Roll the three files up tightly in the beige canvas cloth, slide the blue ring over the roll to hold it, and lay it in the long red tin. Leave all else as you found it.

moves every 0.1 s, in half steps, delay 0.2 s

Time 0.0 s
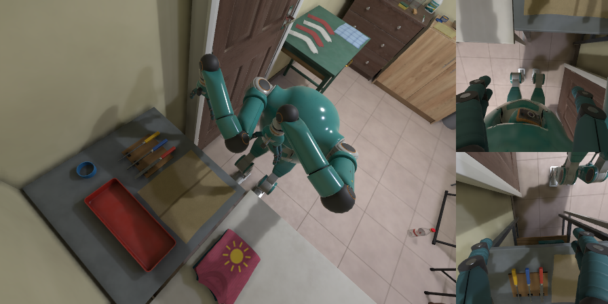C559 R512694413500600501574500433126t500425646i512574647m488574647e546671356 L578688360499600500426499567126t500575645i512426647m488426647e616641296

hold
R500496500 L500496500
R500484500e502484501 L500484500e504484502
R502470501e505468503 L502470501e506466505
R502458501499500502500e506458505 L501458503499500502500e508456506
R500448500e504452506 L500450500e508454506
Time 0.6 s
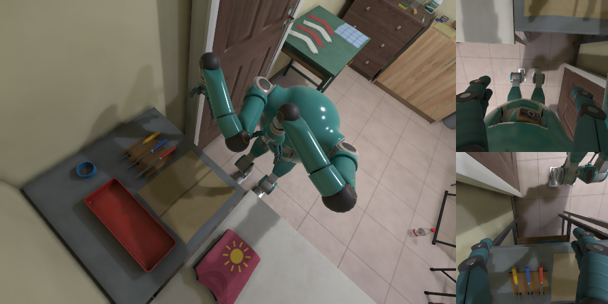C559 R512690413500600501574500433126t500425646i512574647m488574647e546667356 L578684360499600500426499567126t500575645i512426647m488426647e617637297

R501444503497500501500e505446507 L500448500e508452506
R503442504496500503500e507438508 L500452500e510450507
R505442504496500505500e509438509 L502458501e510452507
R505442504495500506500e509436509 L502460501e510454507
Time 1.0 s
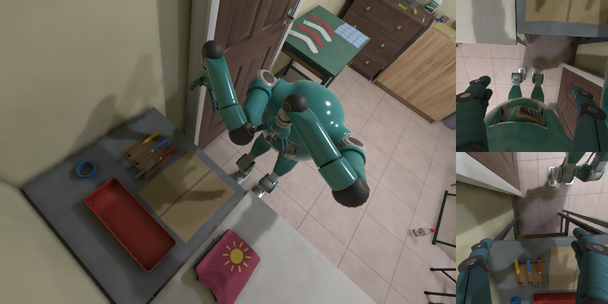C559 R512679413499600499574500433126t500425646i512574647m488574647e547658357 L578674360499600500426499567126t500575645i512426647m488426647e618629298

R505442504493500505500e508436511 L500460500e510456507
R505440507493500505500e510434511 L500460500499500502500e510456507
R506436510492500507500e512430512 L500460500e512452508
R510428511492500507500e515422516 L500458500e513448511
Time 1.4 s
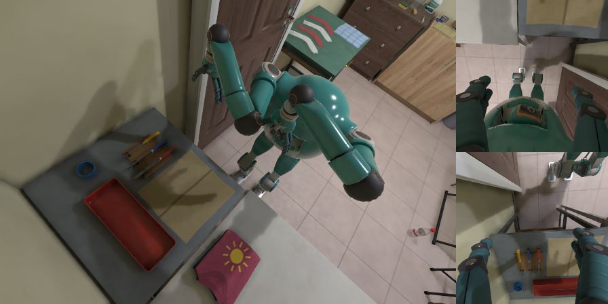C559 R513664414494600494574500433126t500425646i512574647m488574647e549640360 L578664361498600500426499567126t500575645i512426647m488426647e621616300

R512424512491500509500e520418518 L500460500e515448511
R510434511492500507500e523426517 L500470500501500498500e517452510
R507458508496500505500e518450513 L498484499e513468506
L497500496501500498500e505494498
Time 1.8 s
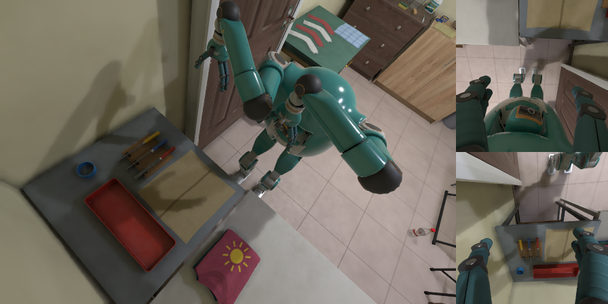C559 R515648417488598487574501433126t500425646i512574647m488574647e553623364 L578655361498600500426499567126t500575645i512426647m488426647e625605302

R500500500500500500500 Le500506496
hold
L499494502500500500500
R502498501
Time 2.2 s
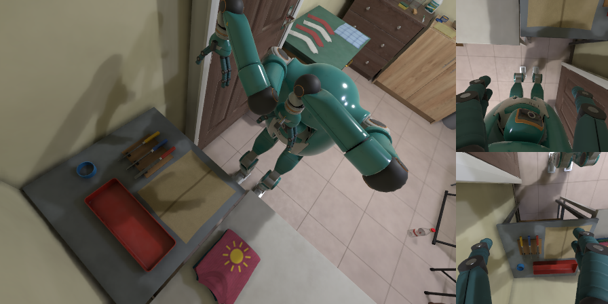C559 R515647417487598487574501433126t500425646i512574647m488574647e554620364 L578655360499600500426499567126t500575645i512426647m488426647e625604302

E501503
L500498500 E508520
E518546
E525566
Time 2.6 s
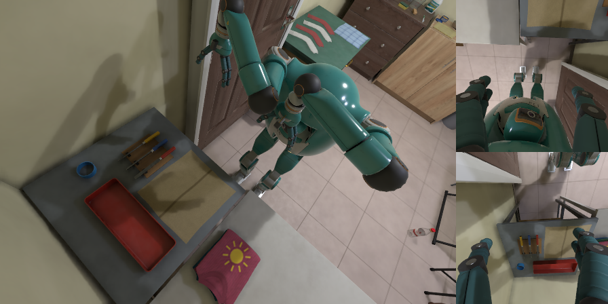C559 R516647417487598487574501433126t500425646i512574647m488574647e555620364 L578655360500600501426499567126t500575645i512426647m488426647e625604302

E525567
E518547
hold
hold
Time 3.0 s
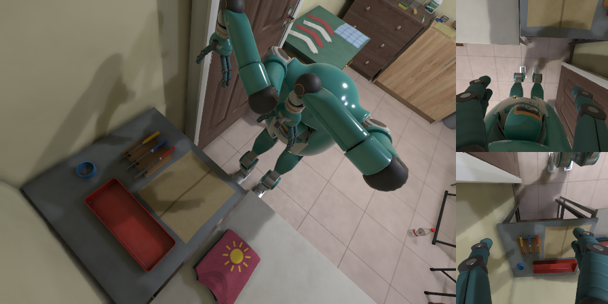C559 R516646417487598487574501433126t500425646i512574647m488574647e555620364 L578655360500600500426499567126t500575645i512426647m488426647e625604302

hold
hold
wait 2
L519502481500492500500t500496500i500504500m500504500
R500500500 L540504459500482500500t500488500i500512500m500512500
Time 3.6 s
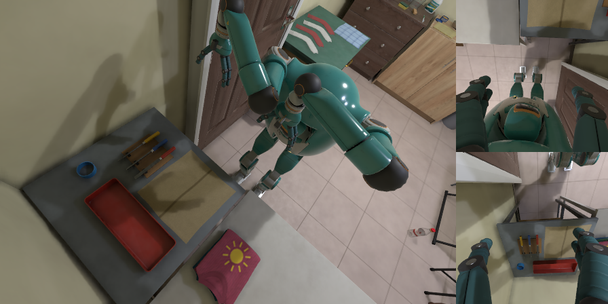C559 R516646417487598487574501433126t500425646i512574647m488574647e555620364 L578655360500600500426499567126t500575645i512426647m488426647e625604302

L558508439500474500500t500488500i500512500m500512500
L561512430500468500500t500490500i500511500m500511500
L546518427500466500500t500493500i500511500m500511500
L525524428499464497500t500495500i500511500m500511500e564514470
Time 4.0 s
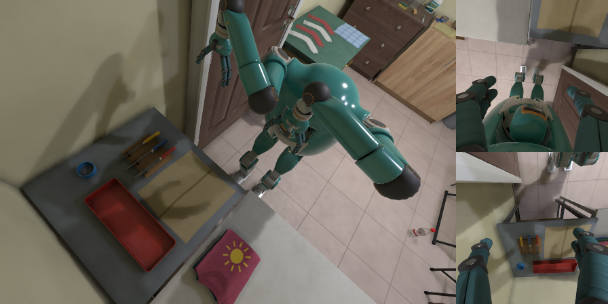C559 R516646417487598487574501433126t500425646i512574647m488574647e555620364 L587657350499600500417499555108t500563646i512438647m488438647e640606293

L499532428499462497500t500495500i500511500m500511500e545516479
L478536431498464499500t500494500i500511500m500511500
L462542433500464500500t500492500i500511500m500511500
L449542434500464500500t500491500i500511500m500511500
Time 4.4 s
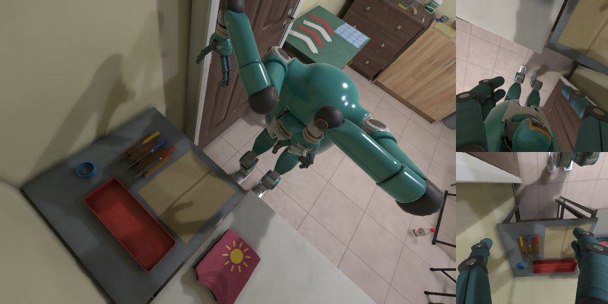C559 R516646417487598487574501433126t500425646i512574647m488574647e555620364 L591662336500600501406499533091t500557646i512449647m488449647e649609288

L444546436498464499500t500491500i500512500m500512500
L443546437498464499500t500491500i500512500m500512500
L443546437499464502500t500491500i500511500m500511500
L443546437499464502500t500491500i500506500m500506500e473522502
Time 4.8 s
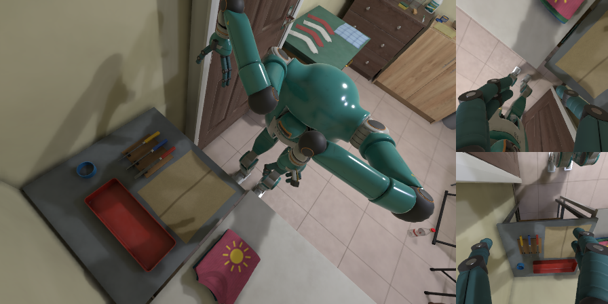C559 R516646417487598487574501433126t500425646i512574647m488574647e554620364 L580672320501600501400501503064t500546646i512465647m488465647e646617286

L443544437500464500500t500489500i500504500m500504500
L443544437498464499500t500488500
L443548437497462501500t500493498i500508498m500508498
L443546437499462502500t500497500i500501500m500501500
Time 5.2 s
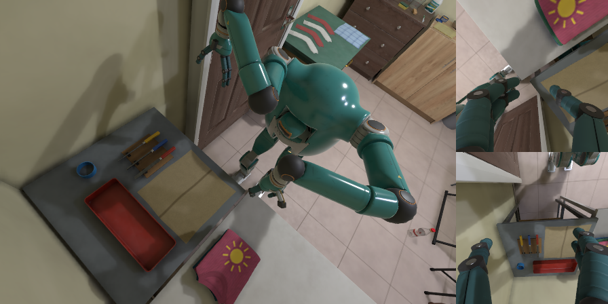C559 R516646417487598487574501433126t500425646i512574647m488574647e555620364 L569681307501600501402501478047t500536646i512472647m488472647e640621286

L444544438499464502500t500498500
L446542440497466501500
L452536448497470501500
L464530460500478500500
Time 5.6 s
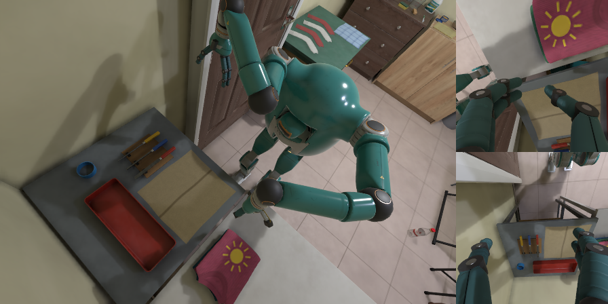C559 R516646417487598487574501433126t500425646i512574647m488574647e555620364 L556692293501600501412501452036t500529646i512475647m488475647e631628289

L479516477500488500500
L493504493499496502500
hold
hold
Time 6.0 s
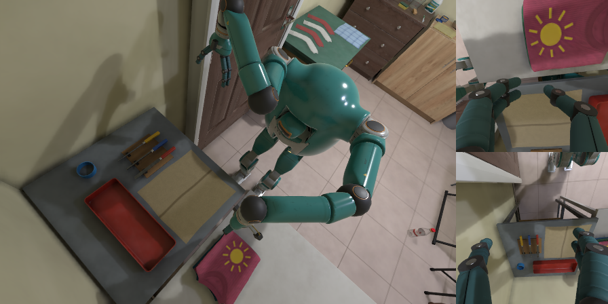C559 R516646417487598487574501433126t500425646i512574647m488574647e555620364 L549698285502600501422502438036t500527646i512474647m488474647e622634293

hold
R497498501
R494492501503496502500
R489486502510494504500
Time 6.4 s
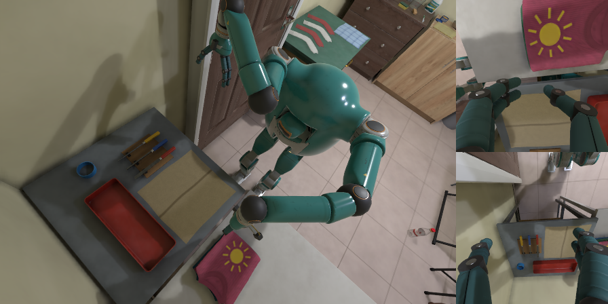C559 R516646417487598487574501433126t500425646i512574647m488574647e554620365 L548698284501600501422501438036t500527646i512474647m488474647e622634293

R485478502514490504500
R479470503520488506500
R472460503525484509500
R467452500530480509500
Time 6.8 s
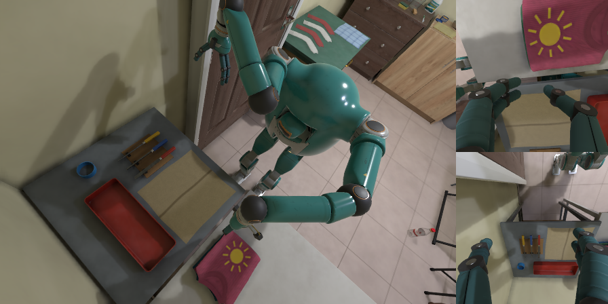C559 R513643417486599492577506437126t500425646i512574647m488574647e555620364 L548698284501600501422501438036t500527646i512474647m488474647e622634293

R464442496534478510500
R462432492537478512500
R460424484544476514500
R460414477548474514500
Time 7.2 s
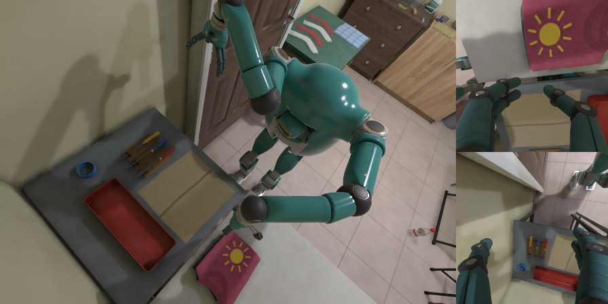C559 R505631418477596515585527454126t500425646i512574647m488574647e557620364 L548698285501600501422501438036t500527646i512474647m488474647e622634293

R461406468551472516500
R464398456553472517500
R468392442556472517500
R474390429560472517500e508510495
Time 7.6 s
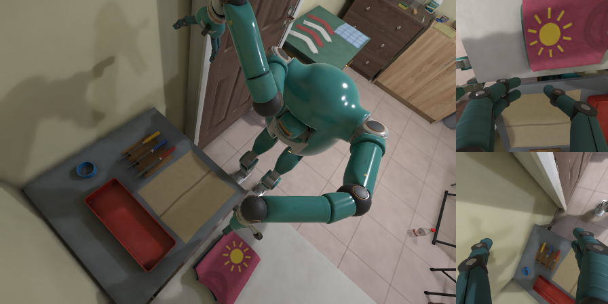C559 R497613413463585539587546481126t500425646i512574647m488574647e559621363 L548698284501600501422501438036t500527646i512474647m488474647e622634293

R483390415562472518500
R490394401564472519500
R499396390565474520500
R509406378565476520500
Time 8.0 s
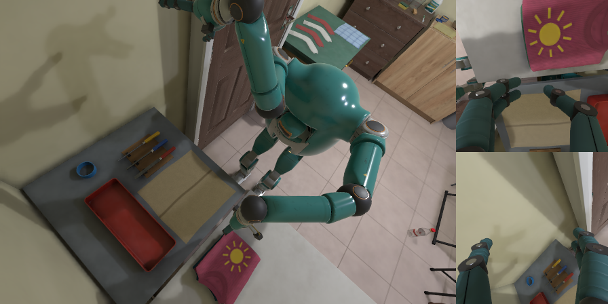C559 R491586395440551562578556529126t500425646i512574647m488574647e562622362 L548698285501600501422501438036t500527646i512474647m488474647e622634293

R517416369565476518500
R525428364565478518500
R532442361564480519500
R534458361561482520500e506512494
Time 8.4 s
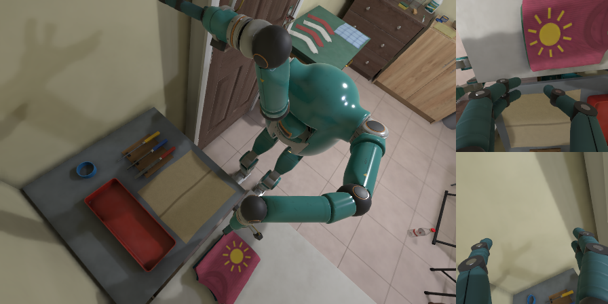C559 R494565368424508565562542567126t500425646i512574647m488574647e566623361 L548698284501600501422501438036t500527646i512474647m488474647e622634293

R539472364558484518500
R541486369554488516500
R542496378552488514500
R539504390548490514500
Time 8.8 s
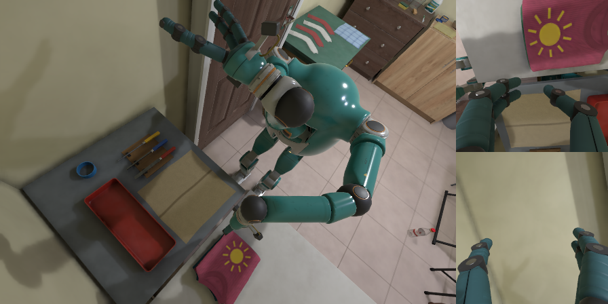C559 R503556337419470550548514587126t500425646i512574647m488574647e568624360 L548698284501600501422501438036t500527646i512474647m488474647e622634293

R537514400542490512500
R534516413537492512500
R528520426532494509500
R524518440526496507500
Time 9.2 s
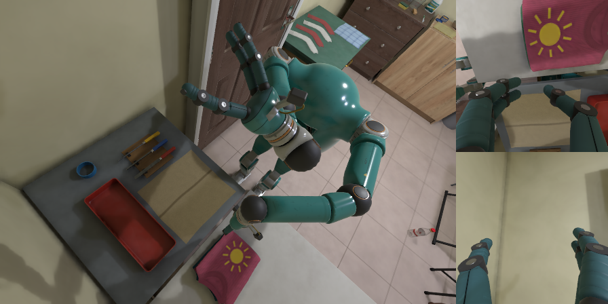C559 R511557315420450532542491590126t500425646i512574647m488574647e570625360 L548698284501600501422501438036t500527646i512474647m488474647e622634293

R520516454520496506500
R512512470514498504500
R506508483508498503500
R502502494
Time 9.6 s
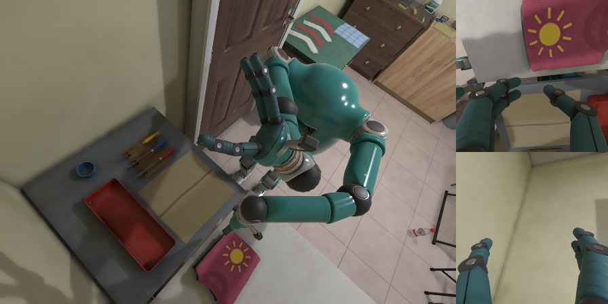C559 R517561301422439518540475588126t500425646i512574647m488574647e572625359 L548698285501600501422501438036t500527646i512474647m488474647e622634293

R499500497502500501500
hold
hold
hold
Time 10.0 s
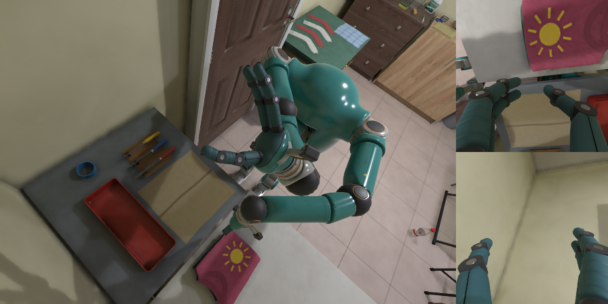C559 R518562299423438515540472587126t500425646i512574647m488574647e572626359 L548698285501600501422501438036t500527646i512474647m488474647e622634293

R499498502
R496490502501500503500
R493480503501500506500
R490468508502498508500
R487458509504498509500
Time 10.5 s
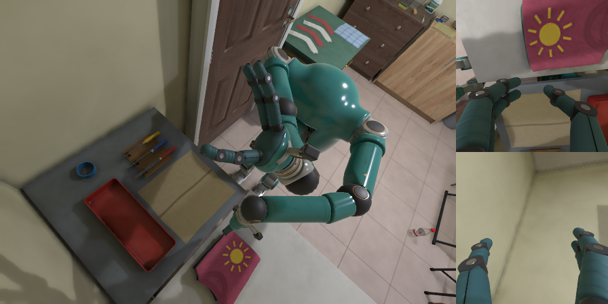C559 R517560299424436515540472587126t500425646i512574647m488574647e571625360 L548698284501600501422501438036t500527646i512474647m488474647e622634293

R487448509506498513500e472490503
R488434511507498519500
R487432513509498520500
R493424515511498524500
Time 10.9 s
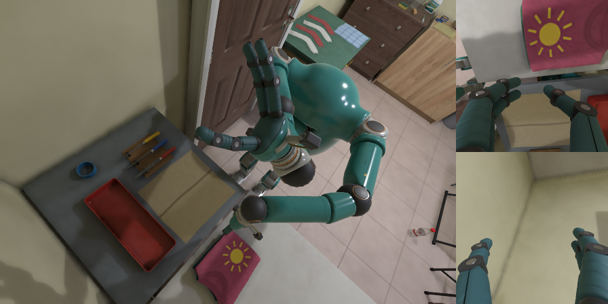C559 R515549301430429512542473587126t500425646i512574647m488574647e566624361 L549698284500600501422501438036t500527646i512474647m488474647e622634293

R501418513513500527500e460490515
R508418510518500531500e451488514
R517420506522500533500e453494518
R529422502526500538500e452494519
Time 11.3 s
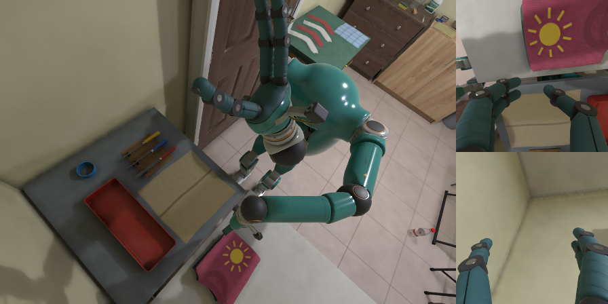C559 R514533304444417505546474585126t500425646i512574647m488574647e558622363 L549698284501600501422501438036t500527646i512474647m488474647e622634293

R536438488532502539500e448494522
R546450477535504541500e447490528
R554466468541506543500e446494529
R558488457546508543500e446496532
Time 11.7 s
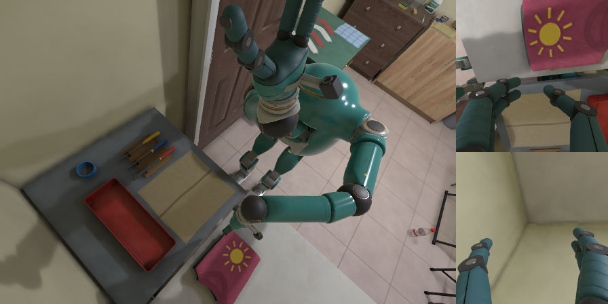C559 R519518303466407490554472580126t500425646i512574647m488574647e550620366 L548698285501600501422501438036t500527646i512474647m488474647e622634293

R559518441552510545500e444492536
R552548426558512547500e445494541
R540578419564514545500e448492540
R524610418567516543500e448492545
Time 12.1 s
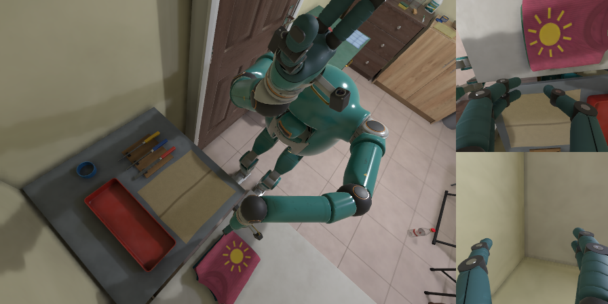C559 R534516291498411454570467563126t500425646i512574647m488574647e536618375 L548698285501600501422501438036t500527646i512474647m488474647e622634293

R506642421570518542500e449492550
R485670431574518540500e450490556
R459696445577520535500e452496553
R439710468578522533500e457496553
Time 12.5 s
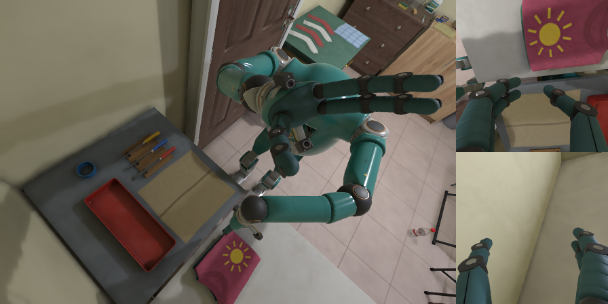C559 R537543273513447416588467535126t500425646i512574647m488574647e525617385 L548698285501600501422501438036t500527646i512474647m488474647e622634293

R421724494581522530500e460494555
R404730524582522524500e463494557
R390732553581522518500e466500554
R382726581581522511500e470502554
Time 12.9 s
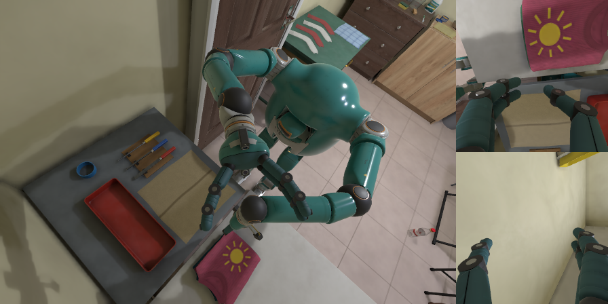C559 R522591268504505400598478503126t500425646i512574647m488574647e516616397 L548698284500600501422501438036t500527646i512474647m488474647e622634293

R380718611579524503500e473500554
R381702638577528495500e476500556
R389684659574530488500e477508552
R404658669568530482500e481508552
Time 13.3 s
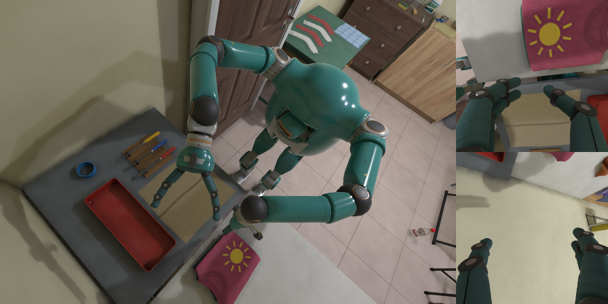C559 R496641288486560421597491476126t500425646i512574647m488574647e509617410 L548698284501600501422501438036t500527646i512474647m488474647e622634293

R422634671562528480500e484508547
R441604664554528478500e486510544
R458586651547528478500e488512537
R472568634540524478500e491510532
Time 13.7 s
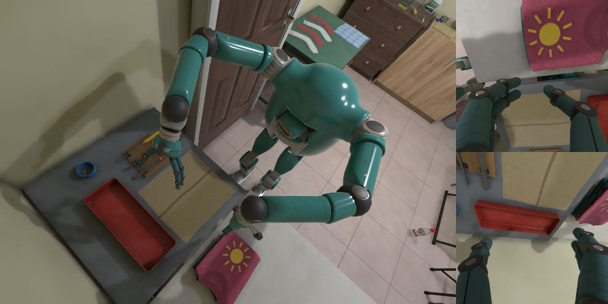C559 R477672321482589457589496455126t500425646i512574647m488574647e505618419 L548698284501600501422501438036t500527646i512474647m488474647e622634293

R483550612532520480500e496502528
R491540592527518484500
R494524569519514489500
R498518548513508491500
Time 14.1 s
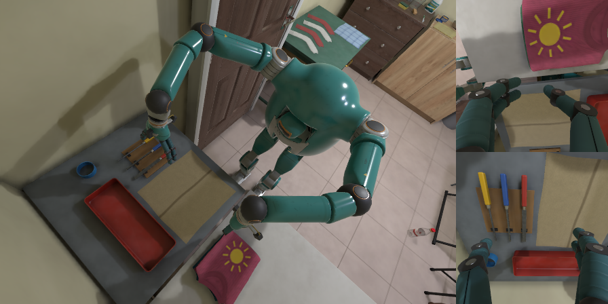C559 R470690355495599491577498437126t500425646i512574647m488574647e503621428 L548698285501600501422501438036t500527646i512474647m488474647e622633293

R499510528508504495500
R499504509504502498500
hold
hold
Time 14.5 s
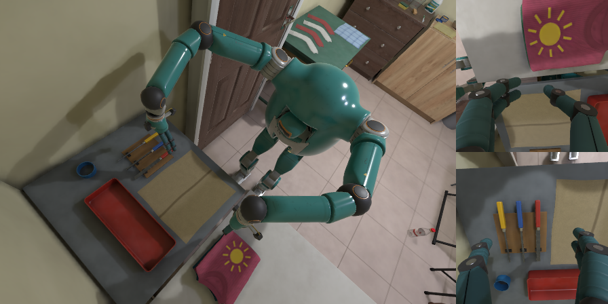C559 R470693364500600500574500432126t500425646i512574647m488574647e502622430 L548698285501600501422501438036t500527646i512474647m488474647e622634293

hold
R500498500
Rt500495498i500505498m500505498
Rt500486492i500515493m500515493
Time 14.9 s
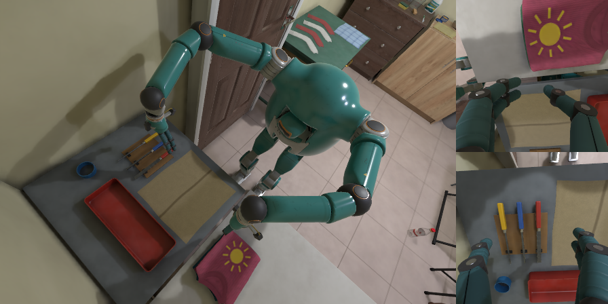C559 R469693364500600500573500432126t500425646i512574647m488574647e502622430 L548698285501600501422501438036t500527646i512474647m488474647e622634293

Rt500478485i500523486m500523486
Rt500479482i500523484m500523484
Rt500485487
Rt500493493
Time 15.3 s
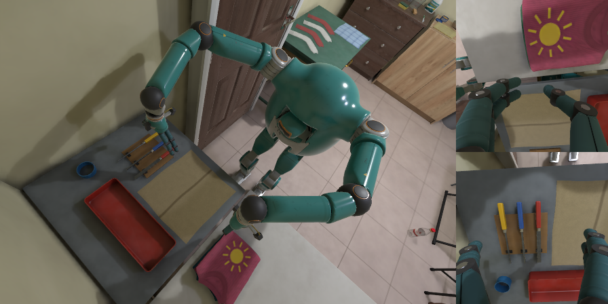C559 R469693364500600500573500432126t500405633i512594635m488594635e502622430 L548698284501600501422501438036t500527646i512474647m488474647e622634293

hold
hold
R493520507t500504504i500496503m500496503
R485538512t500512510i500487508m500487508
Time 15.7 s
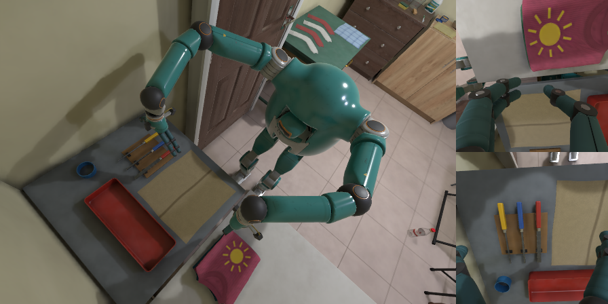C559 R469693364500600500573500432126t500398626i512602629m488602629e502622430 L548698284501600501422501438036t500527646i512474647m488474647e622634293

R480548516t500512510i500487508m500487508e495516497
R481548514500502500500t500513510i500489507m500489507 L500500500
R481548514t500510507i500490506m500490506
R484544514t500505503i500494504m500494504
